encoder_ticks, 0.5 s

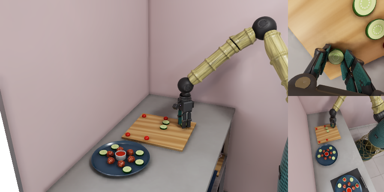R joints 149 38 7 111 -51 -49 -15, 664 -412 834, -1 0 -100, 63 -77 -1, 38. Torso joints 480. Base. Camera 384 1049 1659, 31 -86 -41, -94 -33 -1
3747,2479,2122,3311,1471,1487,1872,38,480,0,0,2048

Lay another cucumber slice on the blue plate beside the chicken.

3767,2470,2147,3297,1496,1444,1869,36,481,0,0,2048
